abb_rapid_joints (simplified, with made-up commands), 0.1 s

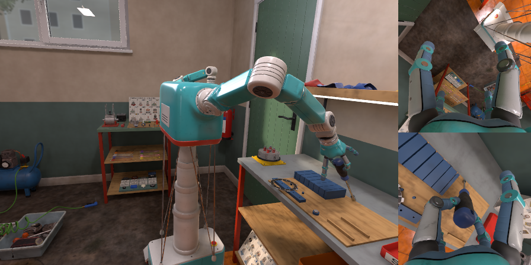R joints 46 112 -72 109 -95 27 -62, 420 -591 174, 57 -7 -82, -12 -99 0, 25, tips 0 -20 122, 79 0 120, 0 19 123, -84 0 118. L joints 52 93 -20 129 -65 106 -34, 299 363 330, 0 0 -100, 0 -100 0, 126, tips 0 73 123, 73 0 123, 0 -73 123, -73 0 123. Torso joints 469. Base. Camera -366 -1096 482, 36 90 -24, 93 -36 3
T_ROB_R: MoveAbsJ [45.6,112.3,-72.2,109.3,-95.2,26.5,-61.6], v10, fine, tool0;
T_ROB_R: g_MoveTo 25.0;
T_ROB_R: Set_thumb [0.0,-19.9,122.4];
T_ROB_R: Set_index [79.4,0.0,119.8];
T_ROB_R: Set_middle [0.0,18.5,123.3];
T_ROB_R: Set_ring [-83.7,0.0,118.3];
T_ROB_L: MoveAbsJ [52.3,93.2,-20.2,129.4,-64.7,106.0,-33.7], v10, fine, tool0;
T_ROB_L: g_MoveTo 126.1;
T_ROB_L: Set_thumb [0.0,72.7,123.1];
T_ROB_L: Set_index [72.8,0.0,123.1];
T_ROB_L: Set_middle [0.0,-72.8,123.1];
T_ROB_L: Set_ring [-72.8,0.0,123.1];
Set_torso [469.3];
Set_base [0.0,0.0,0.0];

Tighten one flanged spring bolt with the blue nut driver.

T_ROB_R: MoveAbsJ [45.6,112.4,-72.2,109.3,-95.2,26.4,-61.5], v10, fine, tool0;
T_ROB_R: g_MoveTo 10.3;
T_ROB_R: Set_thumb [0.0,12.1,99.3];
T_ROB_R: Set_index [76.4,0.0,121.8];
T_ROB_R: Set_middle [0.0,-25.6,83.4];
T_ROB_R: Set_ring [-85.5,0.0,116.8];
T_ROB_L: MoveAbsJ [52.2,93.2,-20.2,129.4,-64.7,106.0,-33.7], v10, fine, tool0;
